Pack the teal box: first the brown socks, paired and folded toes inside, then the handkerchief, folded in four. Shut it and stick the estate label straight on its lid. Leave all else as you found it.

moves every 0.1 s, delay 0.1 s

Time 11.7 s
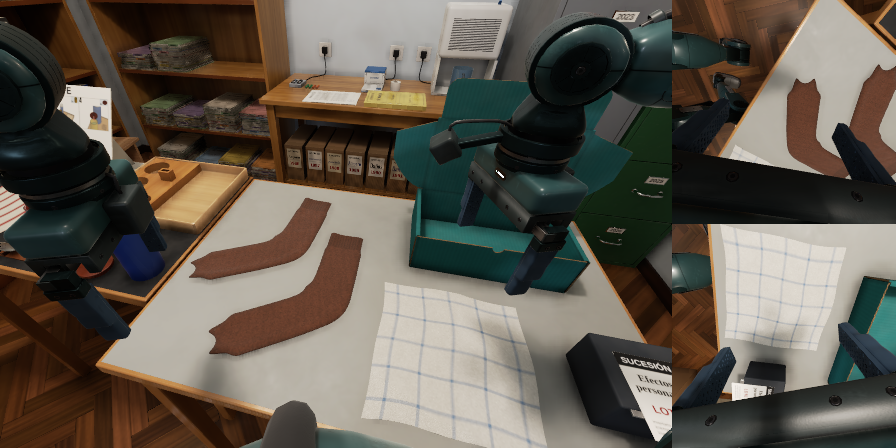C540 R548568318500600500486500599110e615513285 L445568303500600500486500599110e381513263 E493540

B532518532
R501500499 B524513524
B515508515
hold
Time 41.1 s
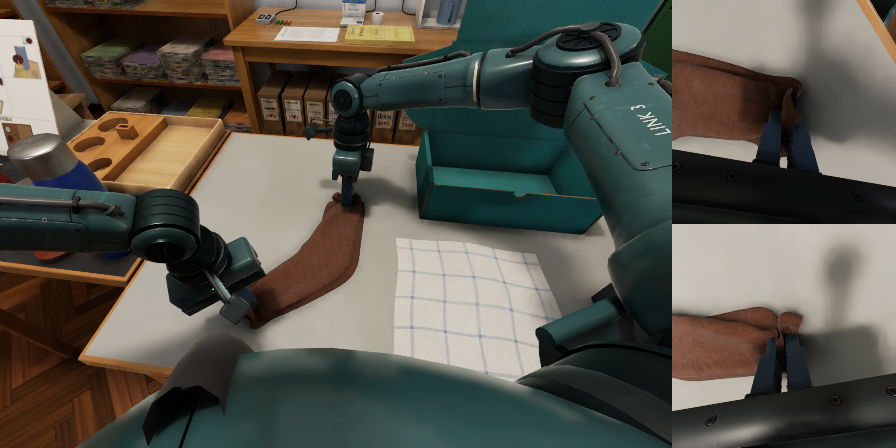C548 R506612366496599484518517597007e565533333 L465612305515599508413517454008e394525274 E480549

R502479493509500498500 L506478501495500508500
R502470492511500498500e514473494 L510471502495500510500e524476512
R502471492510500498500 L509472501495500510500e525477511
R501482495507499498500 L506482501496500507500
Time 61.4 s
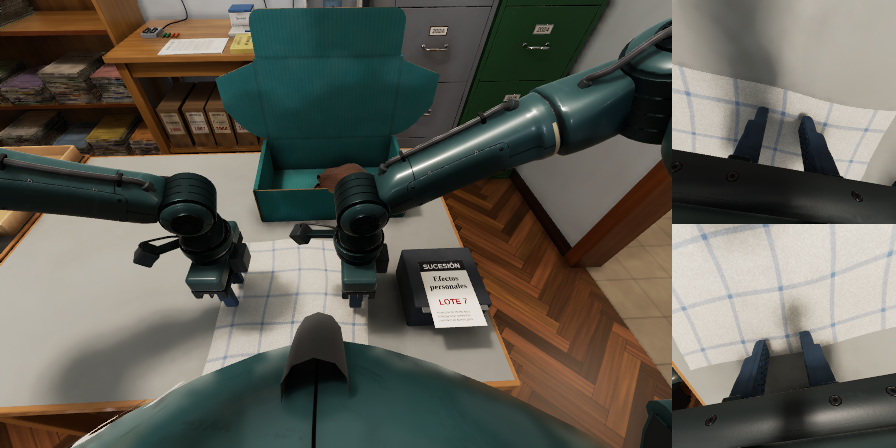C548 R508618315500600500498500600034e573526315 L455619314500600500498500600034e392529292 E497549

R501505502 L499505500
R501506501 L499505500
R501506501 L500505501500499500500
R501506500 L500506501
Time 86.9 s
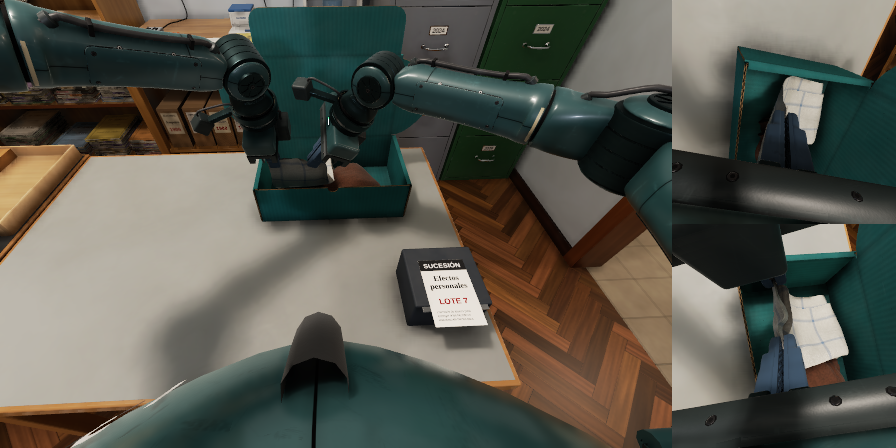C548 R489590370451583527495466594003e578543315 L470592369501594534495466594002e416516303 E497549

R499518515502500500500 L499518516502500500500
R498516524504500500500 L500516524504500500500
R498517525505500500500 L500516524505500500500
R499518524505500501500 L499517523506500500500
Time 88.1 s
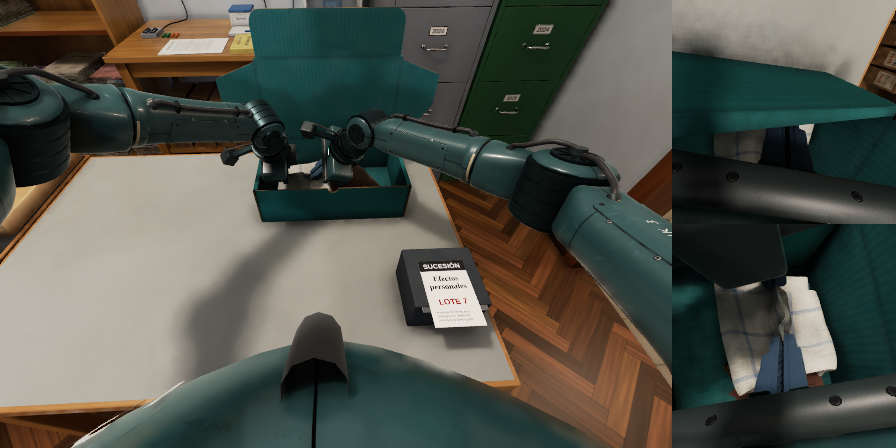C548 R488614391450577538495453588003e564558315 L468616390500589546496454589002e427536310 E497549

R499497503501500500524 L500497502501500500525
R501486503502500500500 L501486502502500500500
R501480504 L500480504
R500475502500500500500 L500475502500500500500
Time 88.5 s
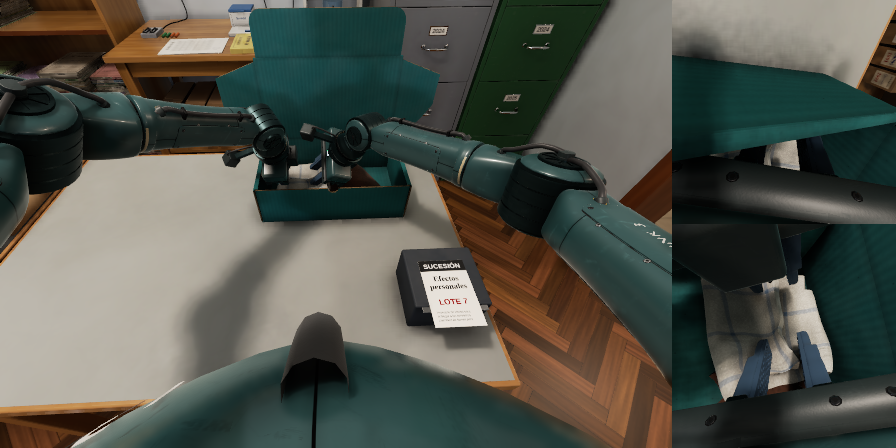C548 R488614393450577540496452587030e562559315 L468616392500588548496452588030e428537310 E497549

R500471498498500500500e506482504 L500471498498500500500
R501468493497500500500 L500468493497500500500
R501467489496500500506 L500467490496500500506e493478496
R501467484496500500500 L501467484496500500500e491474494
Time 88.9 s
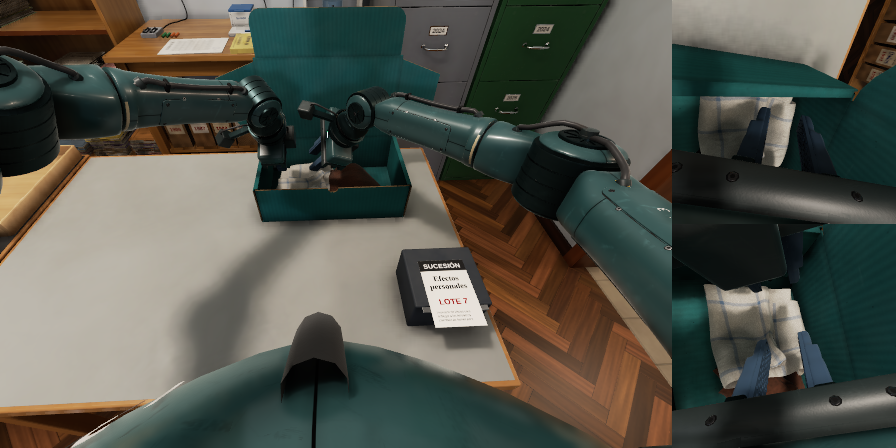C548 R488603392450577539496453588030e565552316 L468604392500588547496453588030e426530309 E497549

R501466480495500499509 L501466480495500500505
R502466478495500499500 L501465478495500500500
R501467480496500500500 L501467480495500500500
R501479487497500500500 L501479487
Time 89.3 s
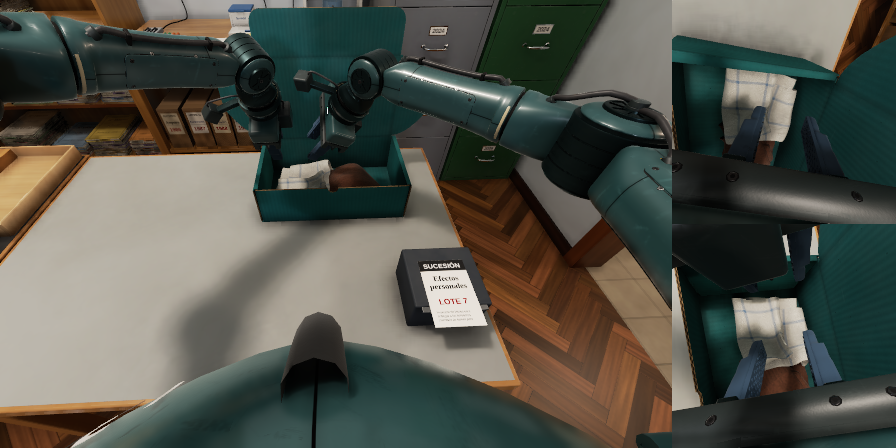C548 R488587384451580533496459591040e572543316 L469588383501591541496460591040e420518305 E497549

hold
hold
hold
hold
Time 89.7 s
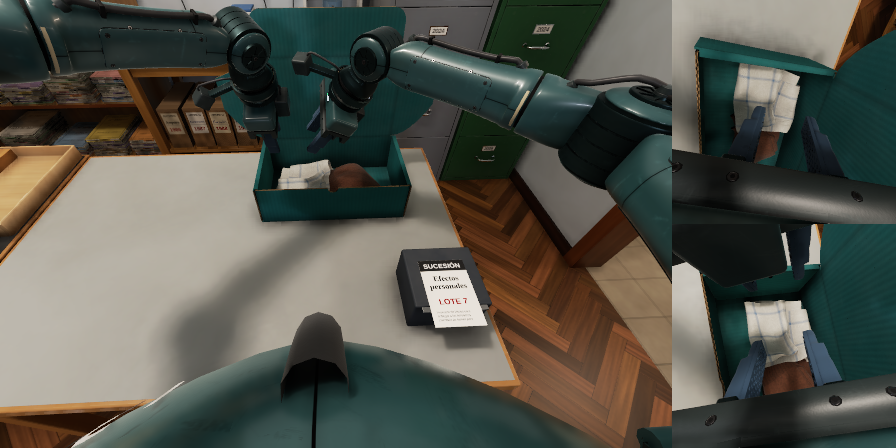C548 R488583382451581532496461592040e573542316 L469584381501592539496461592040e420517305 E497549

hold
hold
L501500500
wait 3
L498500499500499499500
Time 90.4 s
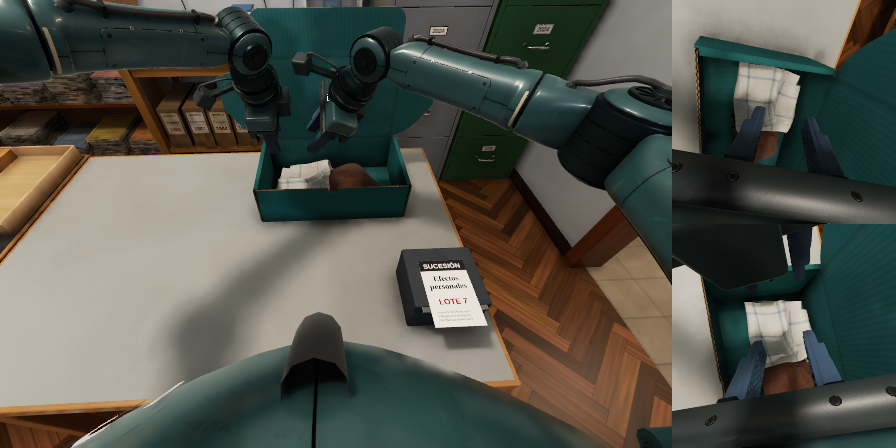C548 R488583382451581532496461592040e572542316 L469584381501592539496461592040e420517305 E497549

L496500499 B500500497
L493500499500499500500 B500500494
L490500498500498500500 B500500490
L486500497500497500500 B500500487
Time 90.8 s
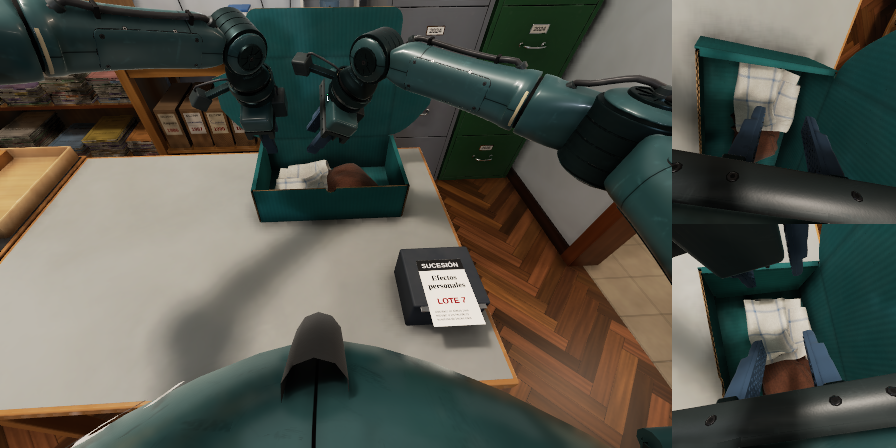C548 R488583382451581532496461592040e572542316 L467584380501592539494461592040e418517304 E497549

L483500496500497500500e489495494 B500500485
L481500495500497500500 B500500483
L478500494500496500500 B500500480
L476500494500495500500 B500500478
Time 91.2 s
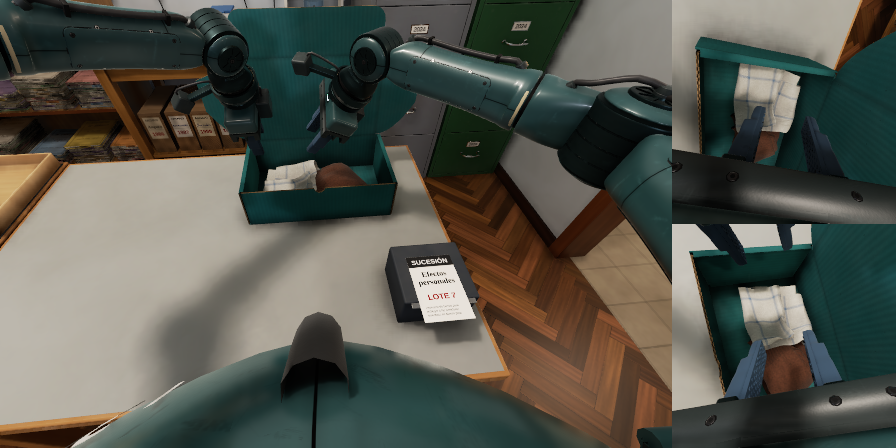C548 R488583382450581532496461592040e572542316 L459584378499592539489461591040e412515301 E497549

L476500493500495501500 B500500477
L475500492500495500500 B500500477
L475500492500495500500 B500500476
L475500492499495500500e485496490 B500500477
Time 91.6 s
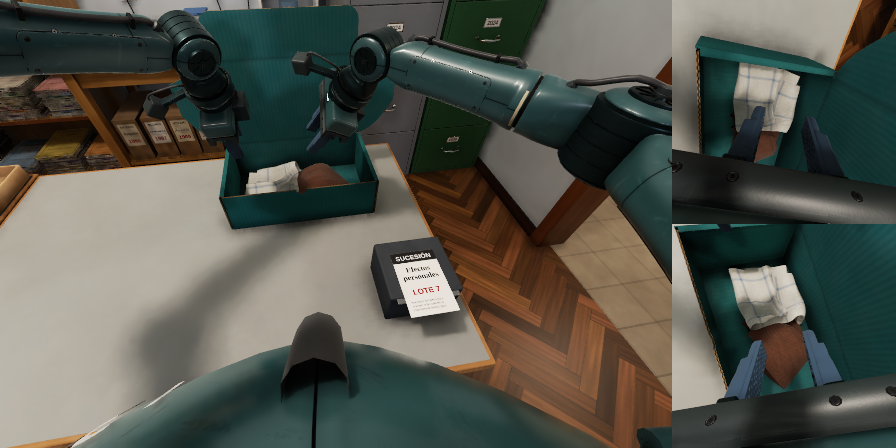C548 R488583382450581532496461592040e572542316 L448584375496592539482461590040e405515297 E497549

L477500491499496500500e486496490 B500500477
L478500491500496500500e486496489 B500500479
L479501492500496500500 B500500480
L481500493500496500500 B500500482
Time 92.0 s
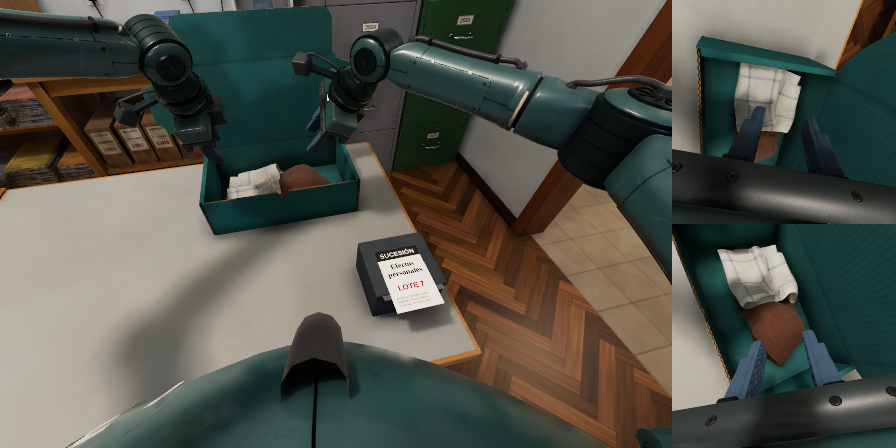C548 R488583382450581532496461592040e572542317 L440584372494592538478461589040e400514293 E497549

L484501493500497500500 B500500484
L487500494500498500500 B500500487
L491500496500498500500 B500500490
L494500497 B500500494
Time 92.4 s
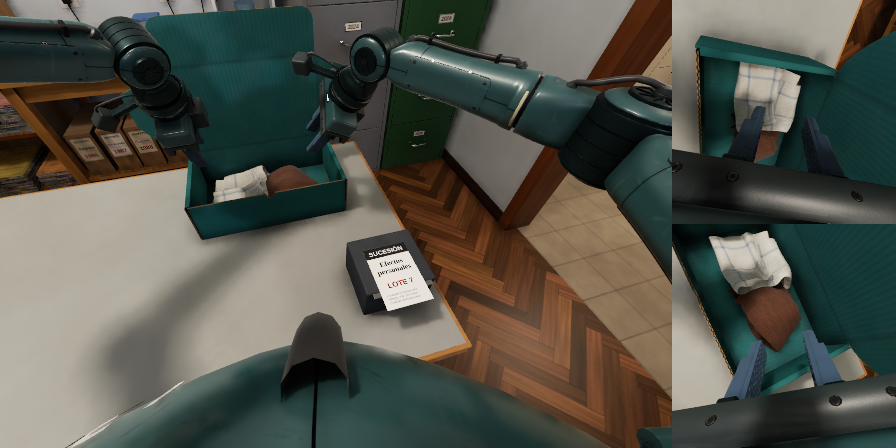C548 R488583382450581532496461592040e572542316 L434584369492592538474461588040e395514290 E497549

L497500499 B500500497
hold
hold
hold
L503512504493500499505
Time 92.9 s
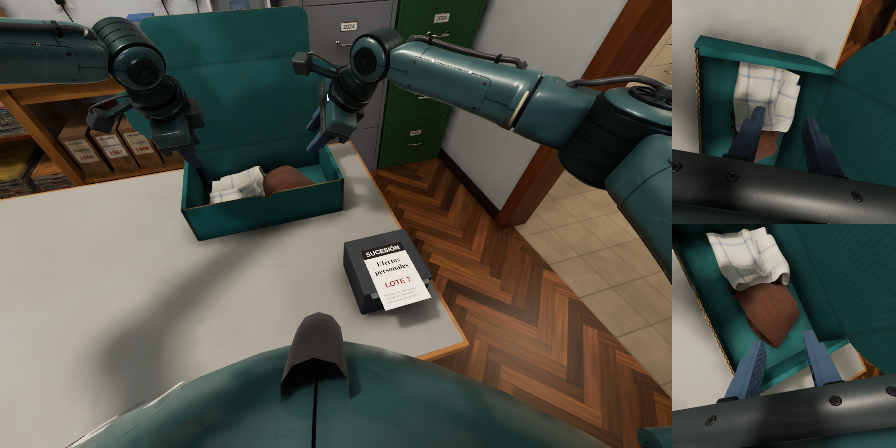C548 R488583382450581532496461592040e572542316 L433584369492592538473461588040e395514289 E497549

L506524509487500498510
L509532512484500497500
L509531511485500497500
L507529509487500497500
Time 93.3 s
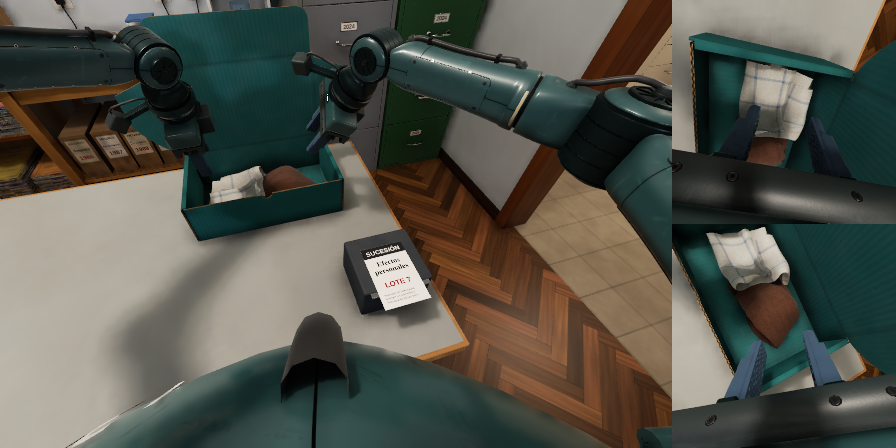C548 R488583382451581532496461592040e572542316 L435592372494597524472475593050e401519296 E497549

L505528508489500498500
L503529507491500498500
L502528507493500498503e523521513
L501528507495500499500
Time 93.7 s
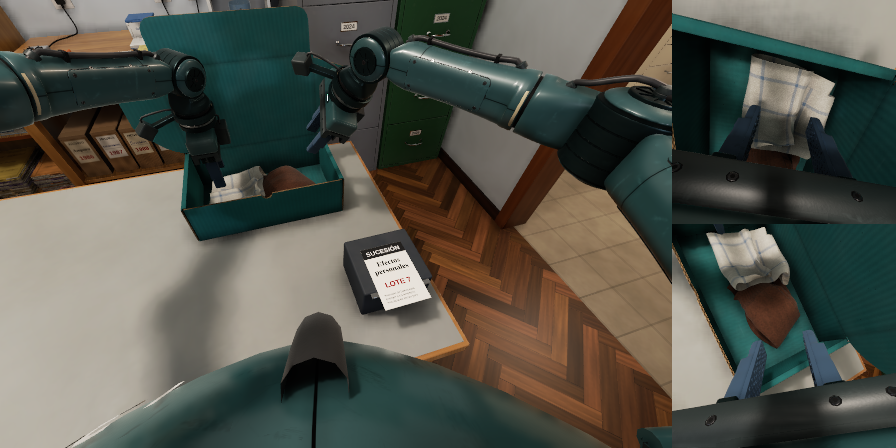C548 R488583382451581532496461592040e572542316 L437606375498600506472494596050e413532305 E497549

L501525507496500499500
L501517504497500499500
hold
hold
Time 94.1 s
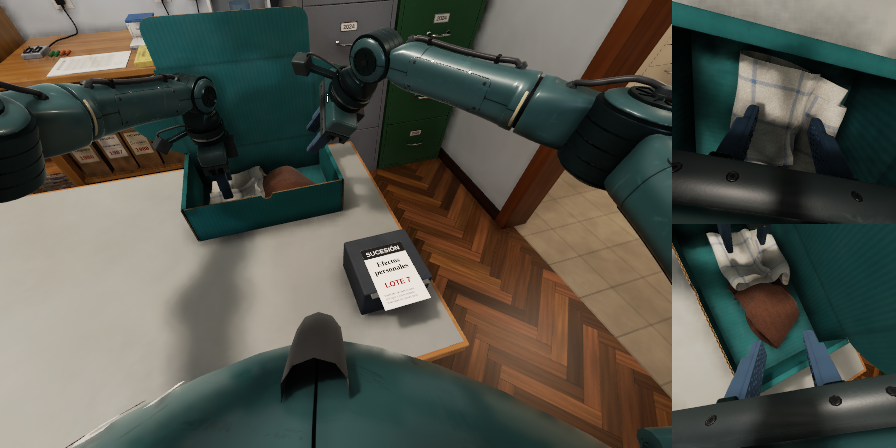C548 R488583382451581532496461592040e572542316 L438615377500600500472500596053e419539307 E497549

hold
hold
hold
L505503503500499500500
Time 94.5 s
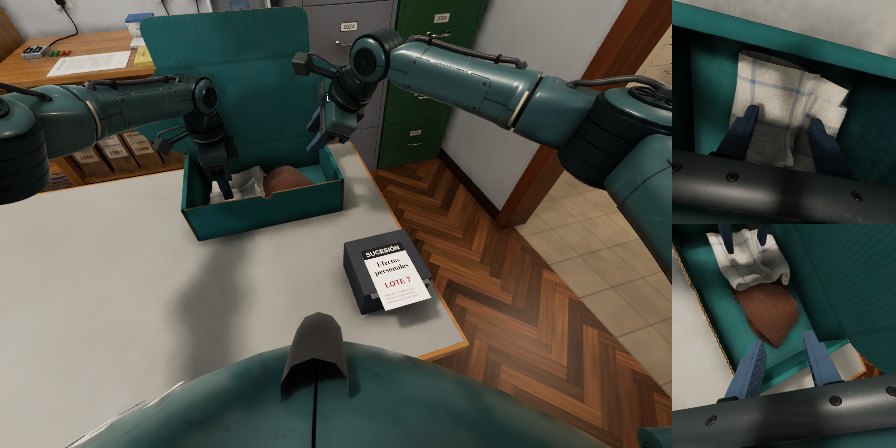C548 R488583382451581532496461592040e572542316 L438615377500600500472500596053e420539307 E497549

L510506506
L513508508
L512506507
L508504504
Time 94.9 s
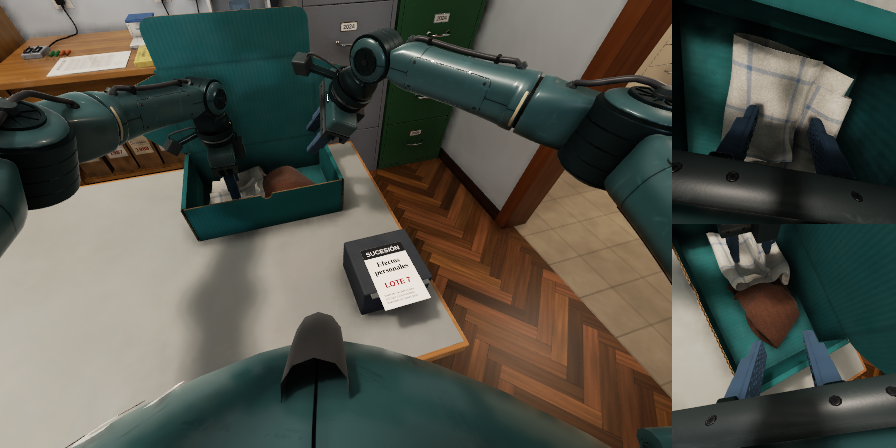C548 R488583382451581532496461592040e572542316 L441617380500600500471500596053e425541309 E497549

hold
hold
hold
hold
L500501501
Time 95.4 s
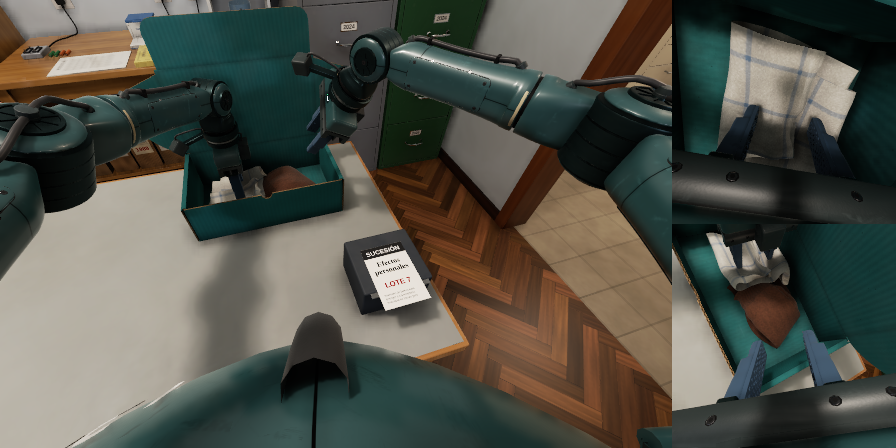C548 R488583382451581532496461592040e572542316 L443618380500600500471500596053e428543309 E497549

L500503501
L500506500
L500506500
L500506500
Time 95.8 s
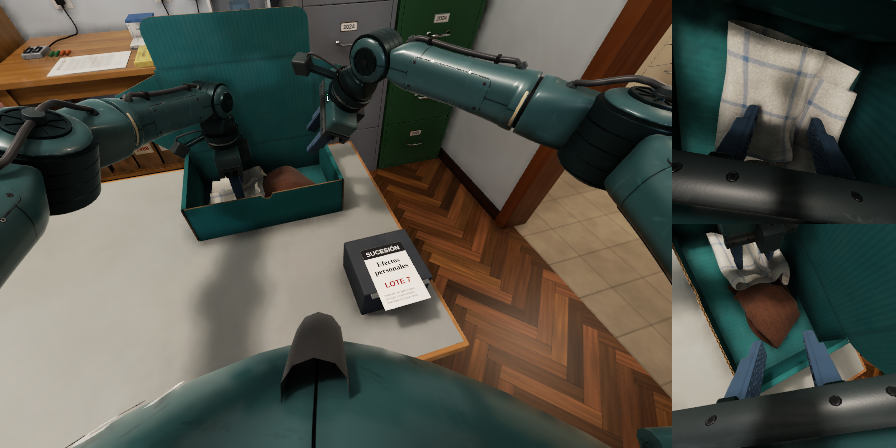C548 R488583382451581532496461592040e572542316 L443619381500600500471500596053e428544309 E497549

L501506501
L500506500
L500506500
L499506500
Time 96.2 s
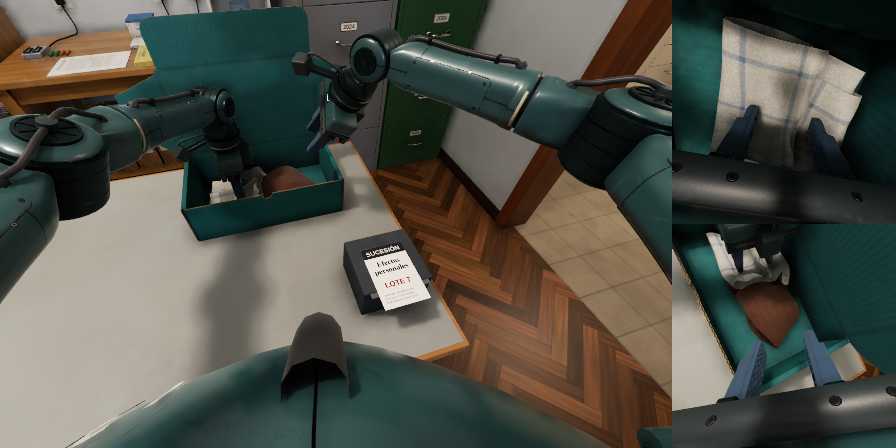C548 R488583382450581532496461592040e572542316 L443622381500600500471500596053e430546310 E497549

L500507500
L500500500
hold
hold
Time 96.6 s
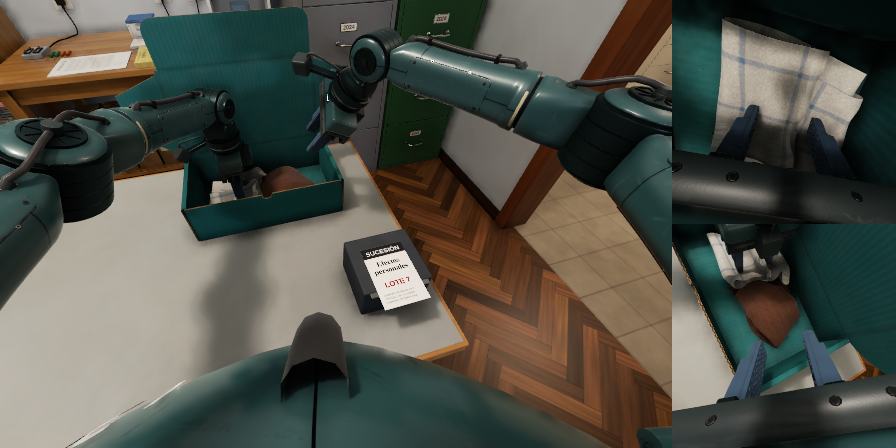C548 R488583382450581532496461592040e572542316 L443622381500600500471500596053e430547310 E497549

hold
hold
hold
L500501500
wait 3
L501502498501500500490
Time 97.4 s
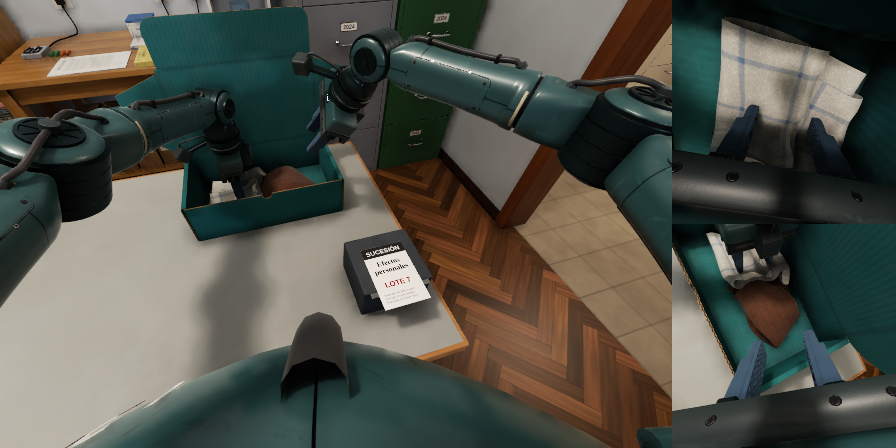C548 R488583382451581532496461592040e572542316 L443622381500600500471500596053e430547310 E497549

L501502495501500500490
L502501493502500500490
L502501493502500501490
L501502495501501501490
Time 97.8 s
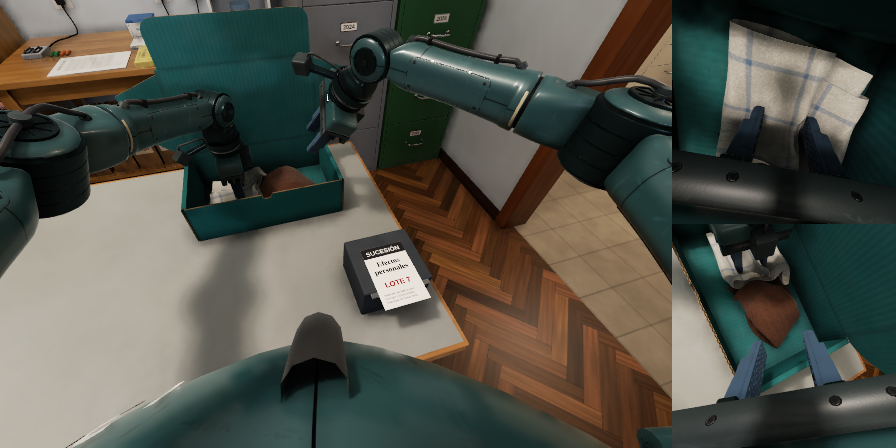C548 R488583382450581532496461592040e572542316 L443622379500600502471498596038e426544309 E497549

L500502498501500500496
L500502500500500500500
hold
hold
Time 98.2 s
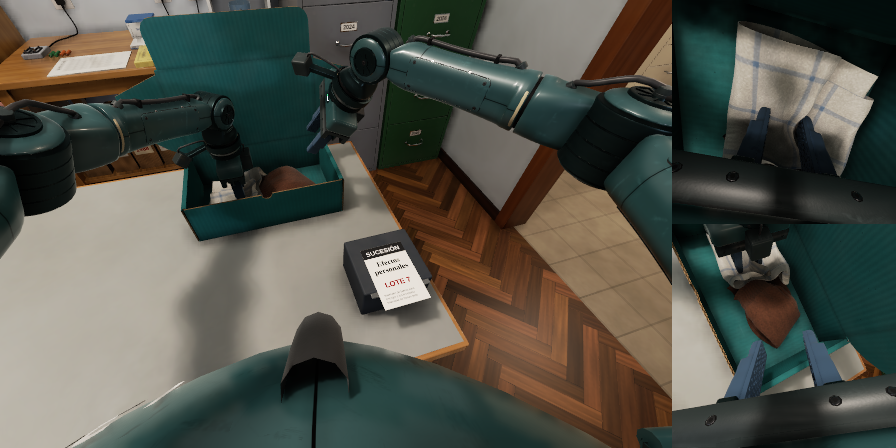C548 R488583382451581532496461592040e572542316 L444622378500600502471498596030e423543308 E497549

hold
hold
L501502497501500500490
L502502493502500501490
L502502492502500501490
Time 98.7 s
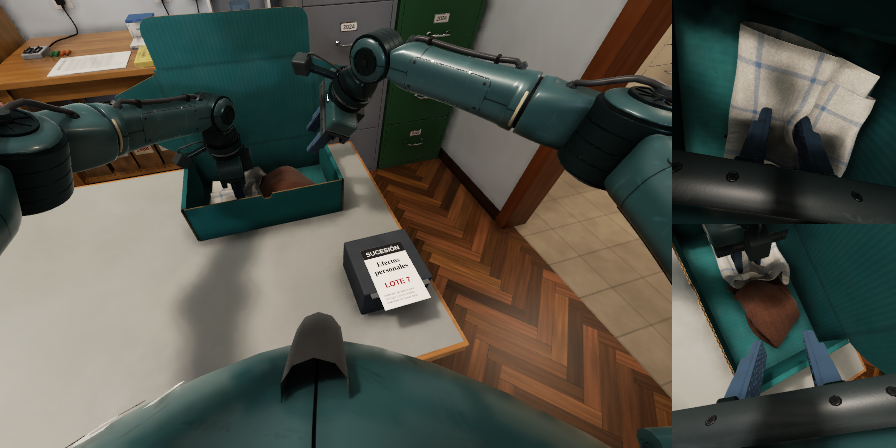C548 R488583382450581532496461592040e572542316 L444622377500600503471497596023e422543308 E497549

L502502493502500501490
L501502495501500500491
L500502498500500500495
L500502499500500500495
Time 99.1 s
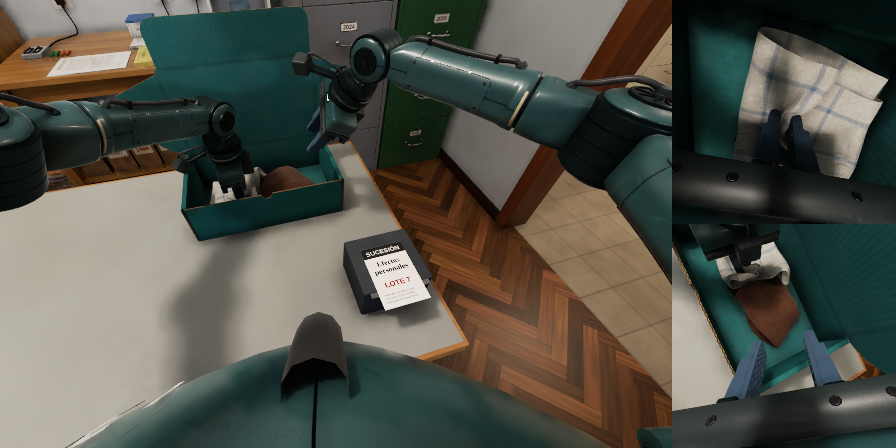C548 R488583382450581532496461592040e572542316 L445622375499600505471495596006e418540307 E497549

hold
hold
L500502500
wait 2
L501492494498500500500
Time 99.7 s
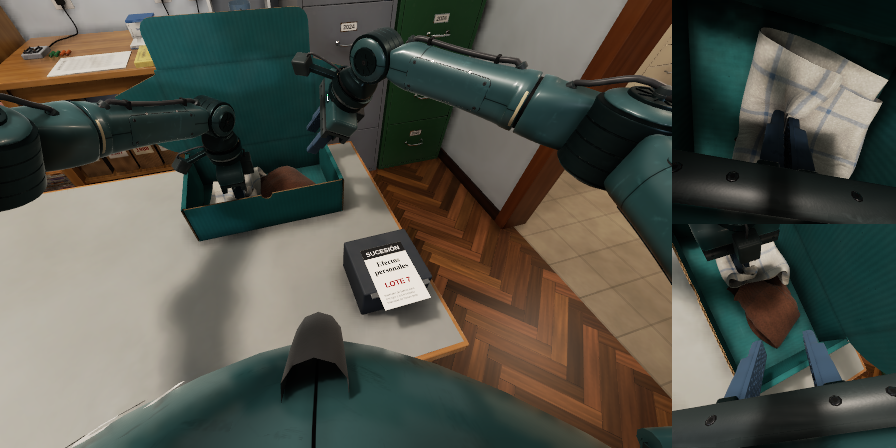C548 R488583382450581532496461592040e572542316 L444622375499600506471494596003e418540307 E497549

L501482488497500499500
L502475485497500499500e487478494
L502476485497501499500
L502484491
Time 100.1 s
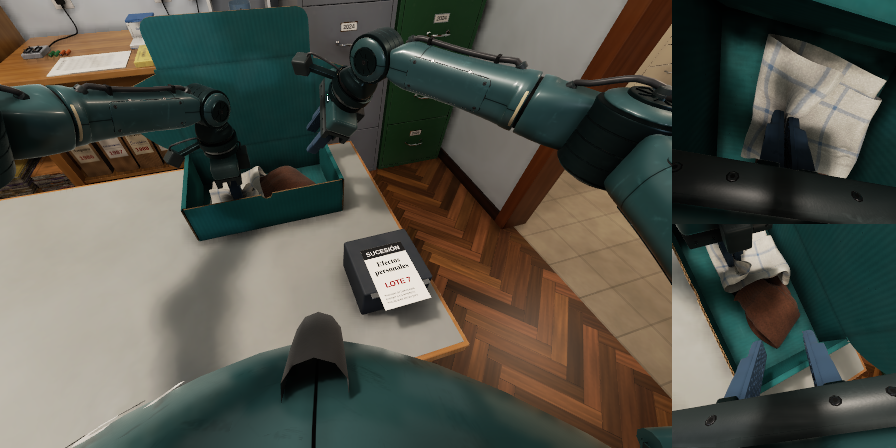C548 R488583382451581532496461592040e572542316 L445614370500600502471498596003e414535306 E497549

hold
L500500500499500500500
hold
hold
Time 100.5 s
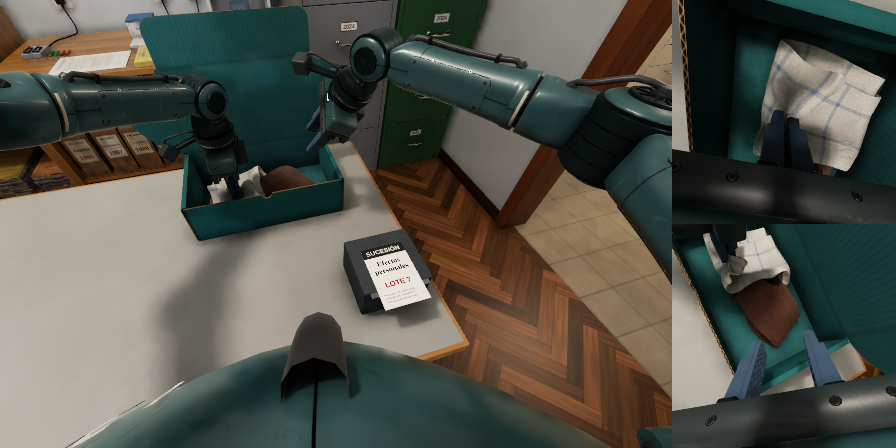C548 R488583382451581532496461592040e572542316 L445612369500600501472500596003e413532305 E497549

hold
L502494493
L504487487500499500500
L504483484
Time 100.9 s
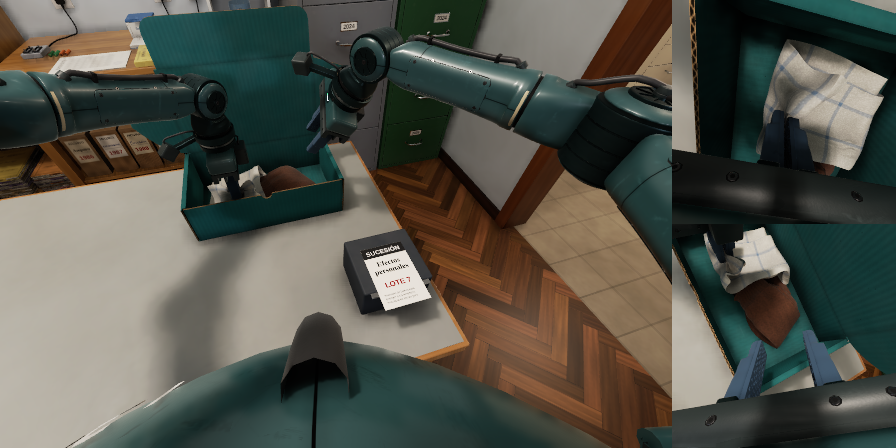C548 R488583382451581532496461592040e572542316 L446610367500600500472500596003e412532304 E497549

L503483485
L503483488499500500500
L502483490
L503483491
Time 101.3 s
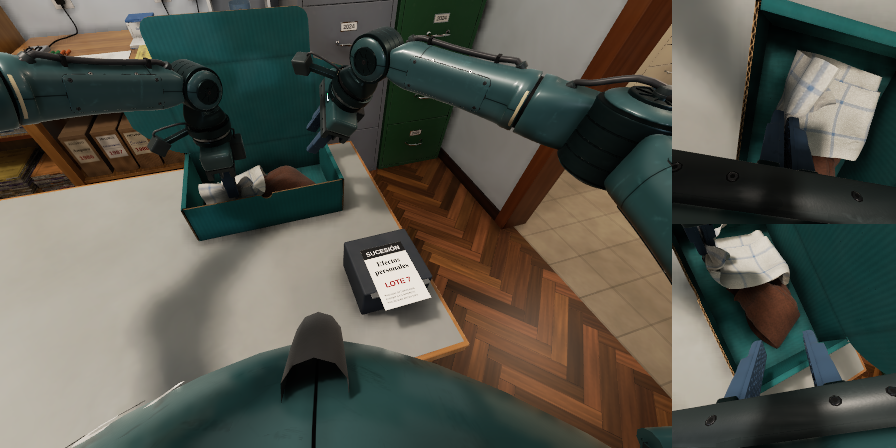C548 R488583382450581532496461592040e572542316 L447603361500600500471500596003e408527302 E497549

L502484491
L501489494
hold
hold
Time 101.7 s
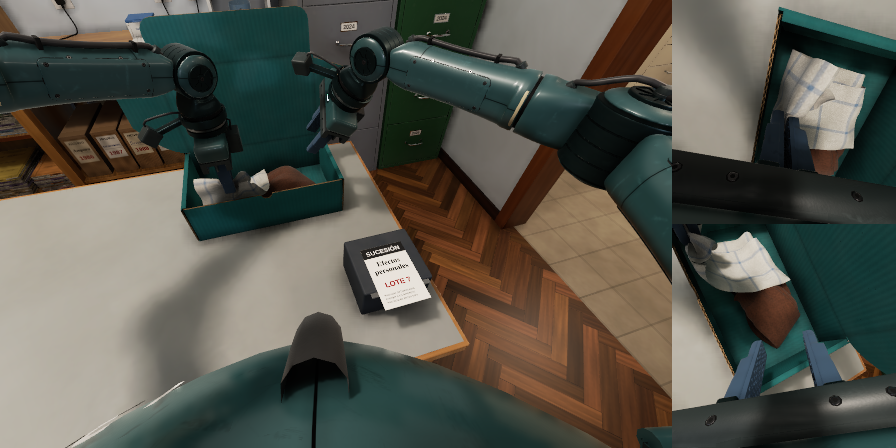C548 R488583382450581532496461592040e572542316 L448598358500600500471500596003e405523300 E497549

hold
hold
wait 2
L498488506503500501500e501492499
L496475512505500502500e502484497
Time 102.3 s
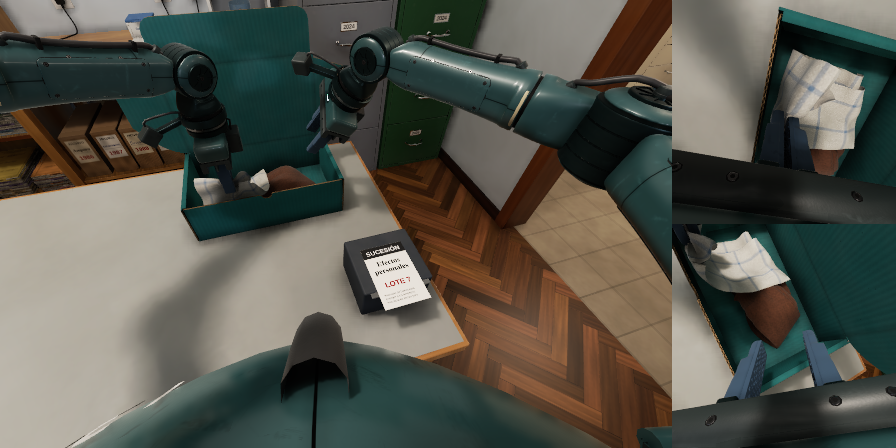C548 R488583382451581532496461592040e572542316 L448597358500600500471500596003e405523300 E497549

L495467515507500502500
L495469514507500502500
L494470515508500502500
L494471517508500503500
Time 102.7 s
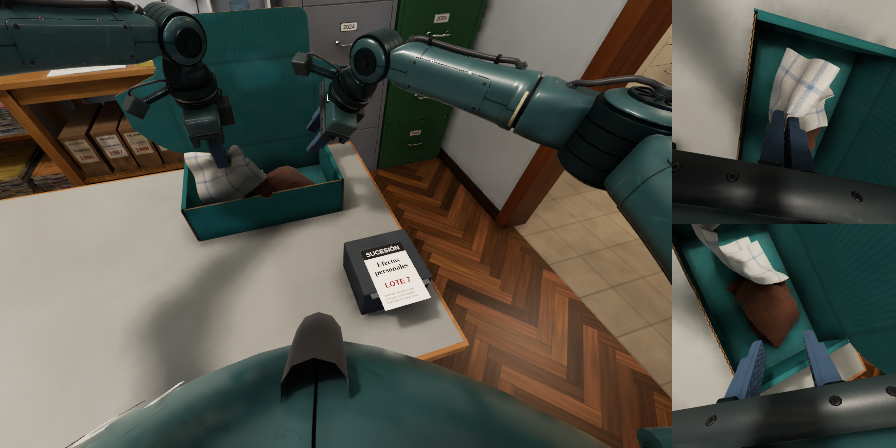C548 R488583382451581532496461592040e572542316 L446585364497599510471490595003e406517298 E497549

L494472519509500503500
L494474521510500503500
L493476523512500503500e503488497
L493480523512500504500
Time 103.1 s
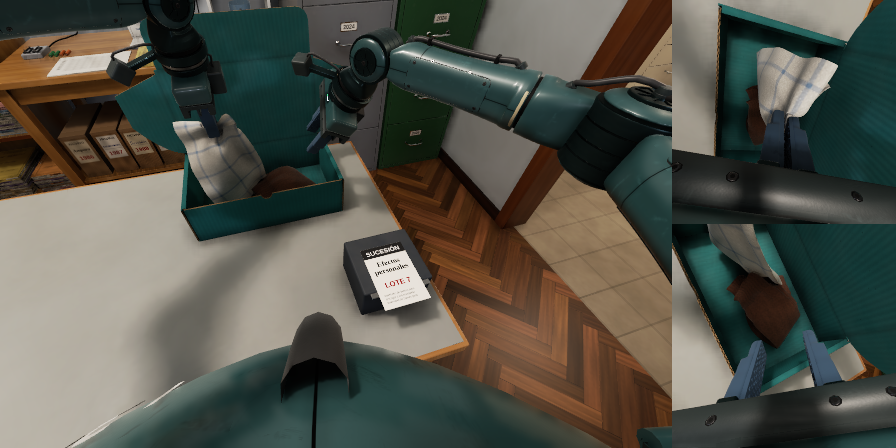C548 R488583382451581532496461592040e572542316 L443573373493597523472476593003e406513297 E497549

L493486523511500504500
L493493523510500503500
L493498523510500503500
L494500521509500503500
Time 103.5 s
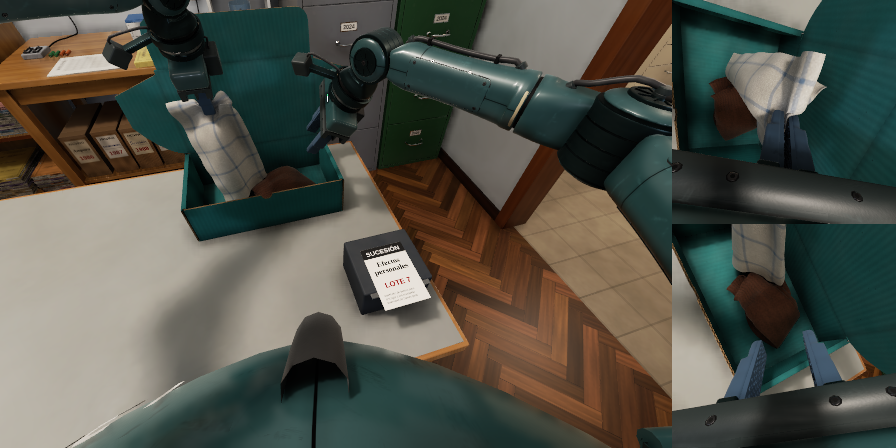C548 R488583382451581532496461592040e572542316 L440568382488592538474460588003e408511297 E497549

L496500513506500502500
hold
hold
L500500500
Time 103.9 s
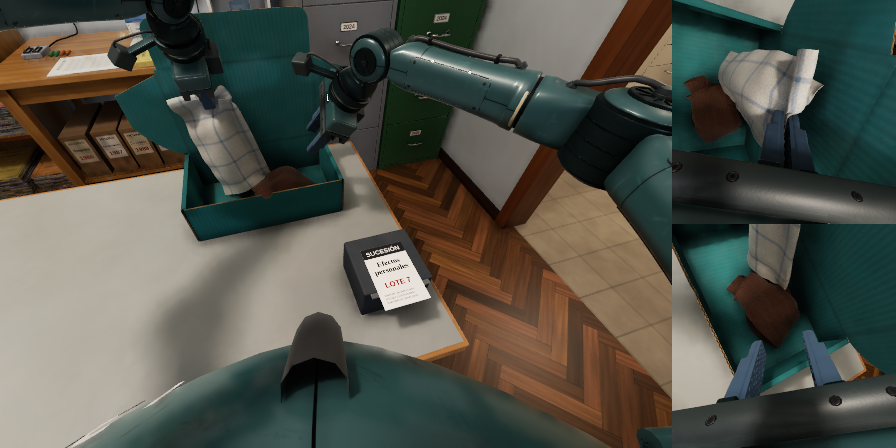C548 R488583382451581532496461592040e572542316 L439569387486589544475454585003e409512298 E497549

hold
hold
hold
hold
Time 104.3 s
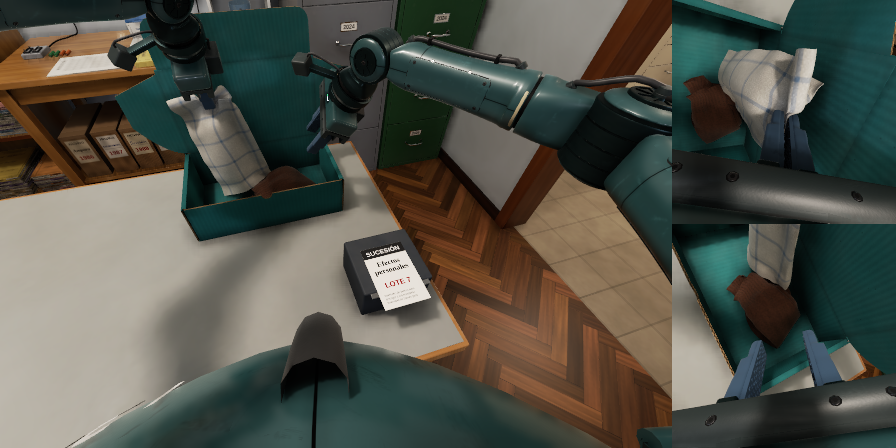C548 R488583382451581532496461592040e572542316 L439569387486589544475454585003e409512298 E497549

hold
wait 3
L496501503503500500500
L493502506507500501500
L491502507508500502500
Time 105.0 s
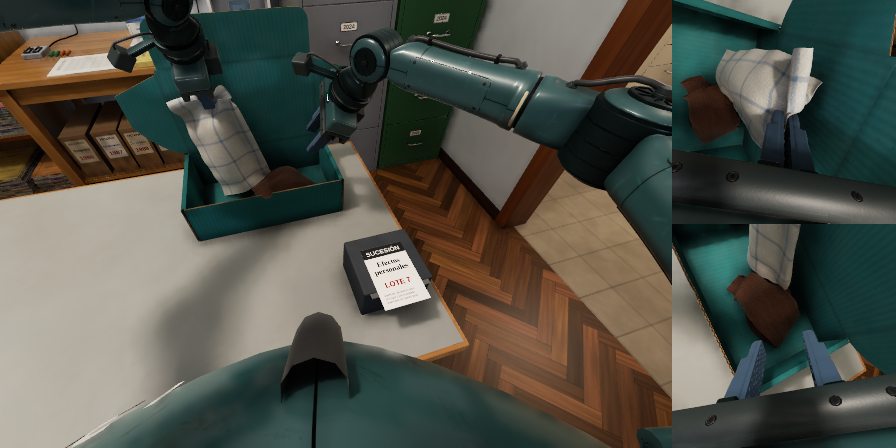C548 R488583382450581532496461592040e572542316 L437569388486587548475450583003e407512297 E497549

L492502505508500502500e495497496
L496507498503500501500
L502512490498500500500
L506514482495500498500
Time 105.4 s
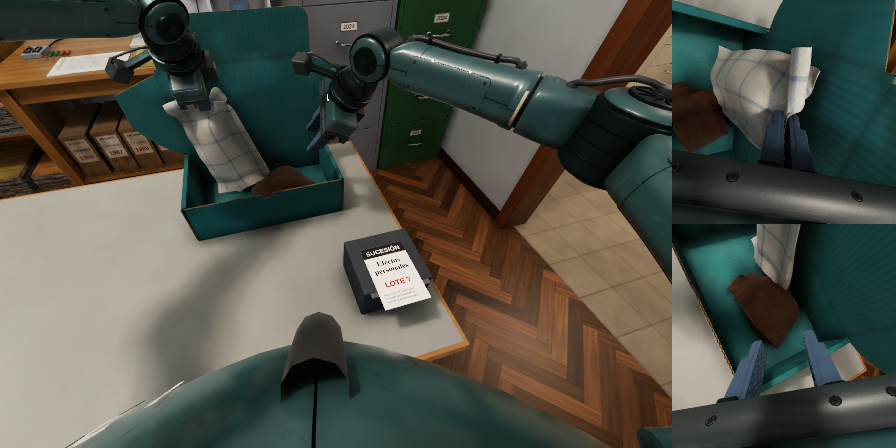C548 R488583382451581532496461592040e572542316 L436571388484584553476445580003e406511296 E497549

L508513476493500498500
L508513473492500498500
L510514474491500497500
L509517477491500497500
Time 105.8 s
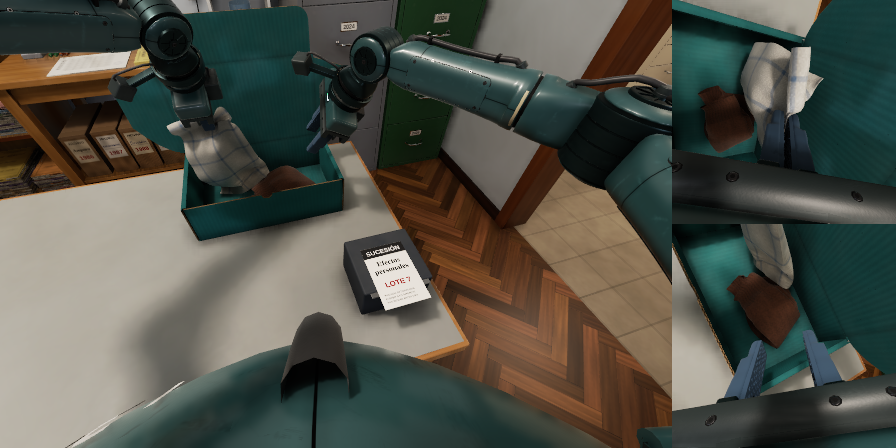C548 R488583382450581532496461592040e572542316 L439576378487589544474454585003e403512295 E497549

L508520479492500498500e499501500
L507522480492500498500
L508523481492500498500
L507524483492500497500
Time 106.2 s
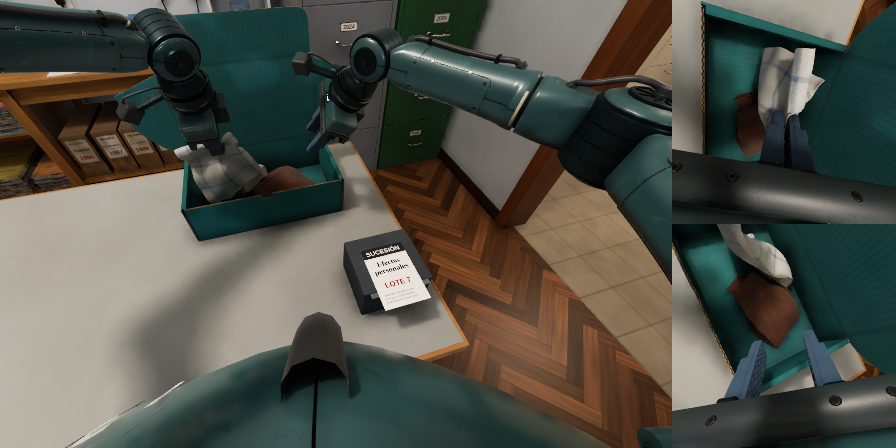C548 R488583382450581532496461592040e572542316 L443586369490594532473466590003e402514295 E497549

L507525484491500497500
L506526486490500497500
L506527488490500497500
L506527489489500497500
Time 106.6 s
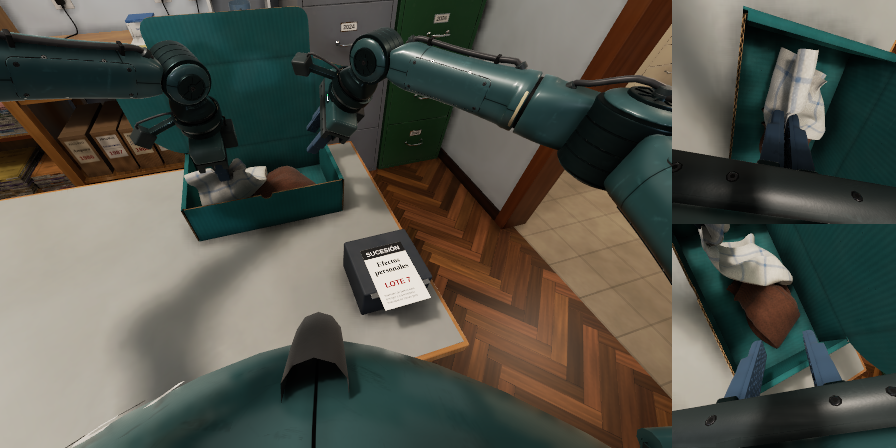C548 R488583382451581532496461592040e572542316 L445595363494598521472478593003e402518296 E497549

L505526490490500497500e507514508
L503516494494500498500
L501506498
L500500500
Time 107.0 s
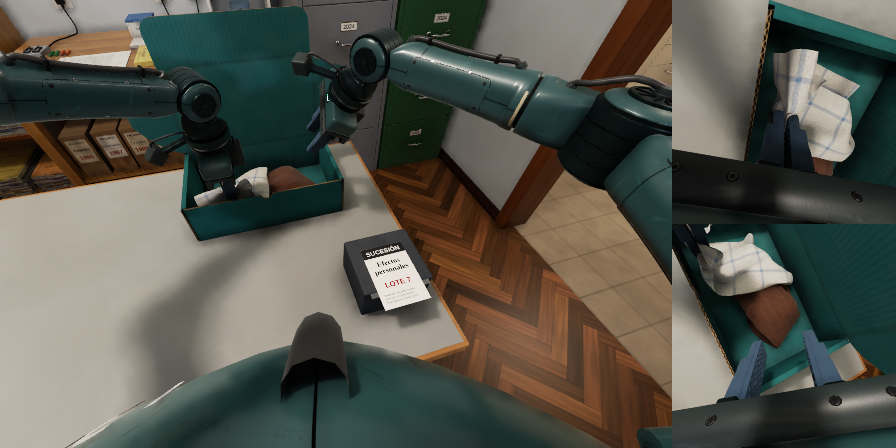C548 R488583382451581532496461592040e572542316 L447604360497599510471490595003e404523299 E497549

hold
hold
hold
hold
